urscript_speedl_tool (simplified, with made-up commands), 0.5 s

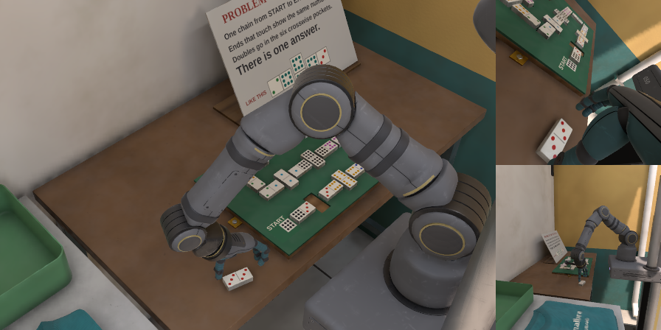R -17 972 709, 0 100 0, 89 0 46, 72, tips 13 -3 105, 18 81 105, 3 82 105. Base. Camera 1017, 0 70 71, 100 0 0

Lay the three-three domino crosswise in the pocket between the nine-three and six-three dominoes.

speedl(in_tool([-0.001, -0.003, 0.007, 0.00, 0.00, 0.00]), a=5)
rq_move(26)
set_thumb([0.000, 0.000, 0.000])
set_index([0.000, 0.000, 0.000])
set_middle([0.000, 0.000, 0.000])
set_base([0.000, 0.000, 0.000])
